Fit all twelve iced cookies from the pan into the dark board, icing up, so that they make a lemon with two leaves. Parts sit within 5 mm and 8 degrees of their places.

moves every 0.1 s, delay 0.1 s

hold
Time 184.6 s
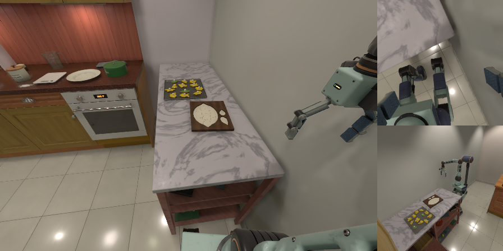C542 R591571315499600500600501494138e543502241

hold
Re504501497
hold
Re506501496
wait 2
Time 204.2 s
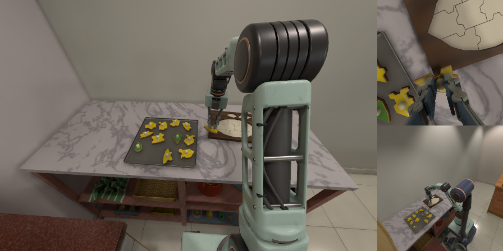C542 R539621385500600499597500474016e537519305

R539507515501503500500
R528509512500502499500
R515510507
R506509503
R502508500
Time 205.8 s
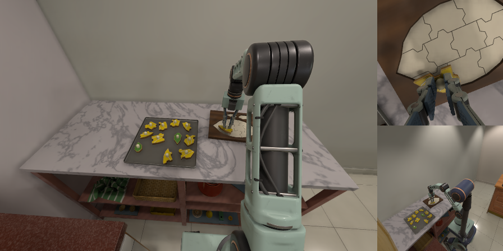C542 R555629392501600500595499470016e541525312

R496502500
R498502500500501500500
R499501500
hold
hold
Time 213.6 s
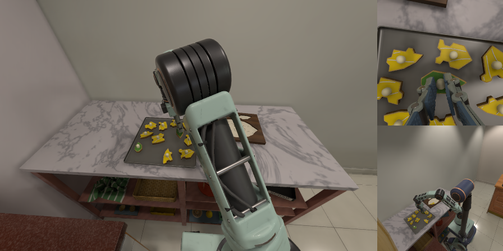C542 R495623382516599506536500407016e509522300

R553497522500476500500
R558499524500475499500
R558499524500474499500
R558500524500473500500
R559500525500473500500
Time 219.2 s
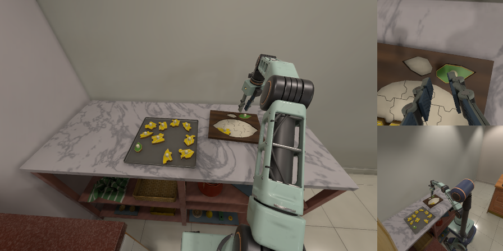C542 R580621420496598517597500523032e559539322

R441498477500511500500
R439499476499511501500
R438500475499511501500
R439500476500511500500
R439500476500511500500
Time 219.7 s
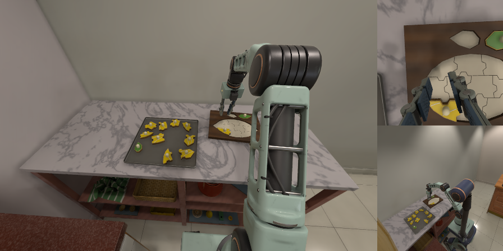C542 R548620407500598518600500503032e541523310

R440500476499511501500
R439500476499512501500
R439500477500512500500
R438500477500511500500
R439500476499511501500
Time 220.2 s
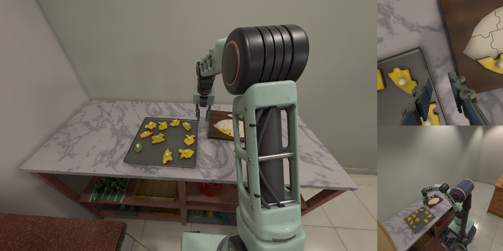C542 R515620394504598518598500481032e526517301

R440500476499511501500
R440500476500512501500
R439500477500512500500
R439500477500511500500
R438501477500511501500
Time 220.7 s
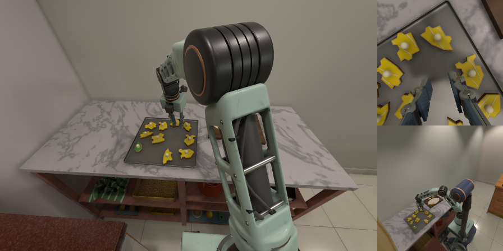C542 R482620380508598516592499460032e511518296

R439501476500511501500
R440502477500511501500
R442506478500511501500
R450510481500510501500
R459513484500508501500
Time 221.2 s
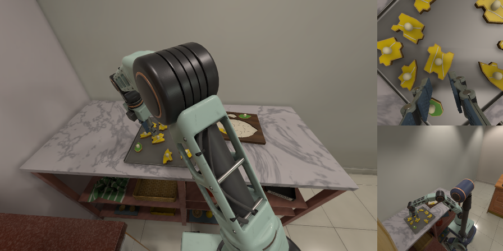C542 R450622367510598514582500442032e495526294

R473512490500505500500
R485507494500502500500
R493503498500501501500
hold
R500501500
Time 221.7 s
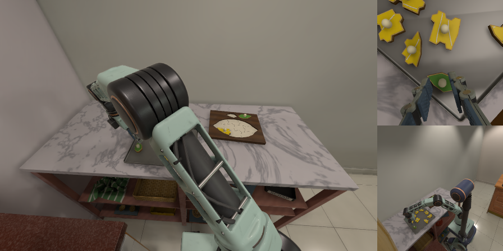C542 R439626363511598513577500437032e489530294

hold
hold
R499507498
R497514496
R497519496
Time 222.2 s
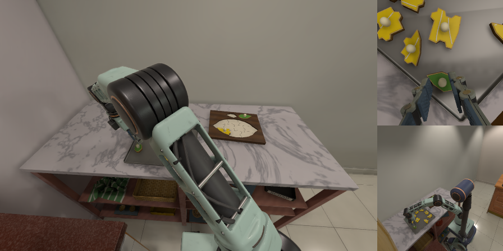C542 R439628362511599513577500437032e489530294

R499519499
R500513500
R500507500
R500503500
hold
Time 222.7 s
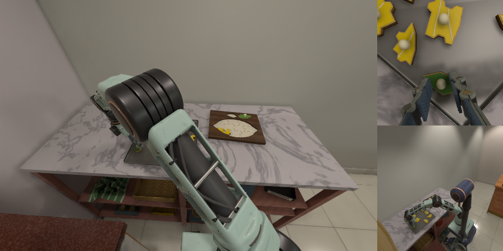C542 R438635362511598513577500437032e487532295

hold
R500499500500500500482
hold
R500500500
hold
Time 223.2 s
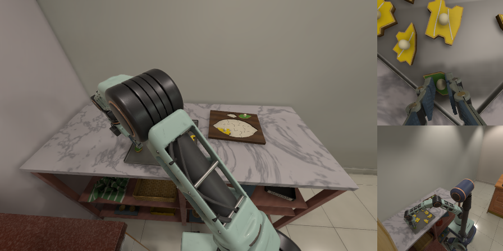C542 R438635362511598513577500437016e487532295

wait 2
R500499500
R500496500
R500490500
R501484500
R505479502500499500500
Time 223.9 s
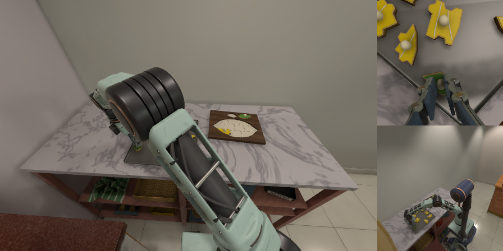C542 R438631362511598513577500437016e488531294

R510476505500498500500
R521478510500495500500
R532483516500493500500
R543491521500491500500
R550496525500489499500
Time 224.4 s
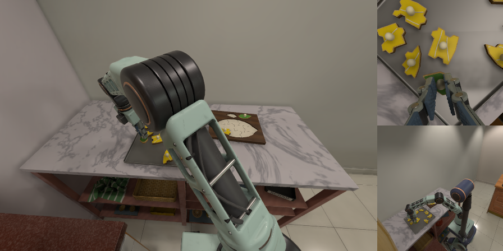C542 R452621369509599515584501445016e498524294

R554499526500488499500
R555500526499488500500
R556500526499488500500
R554500526500488499500
R554500526501488499500
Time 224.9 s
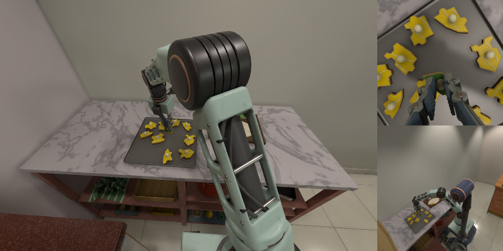C542 R482621384506599516594500466016e513519299

R555500526500488499500
R556500527500488499500
R555500527500488500500
R555500527500487500500
R554500527500487499500
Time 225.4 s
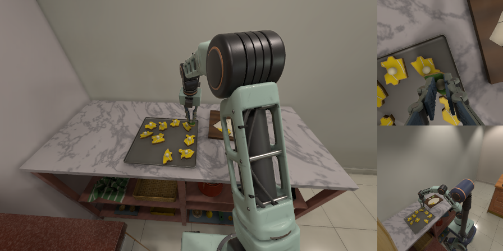C542 R511621399502599517599500489016e527521306

R556500527500488499500
R554500526500488500500
R555500526501488500500
R555500527501488499500
R555500527500488499500
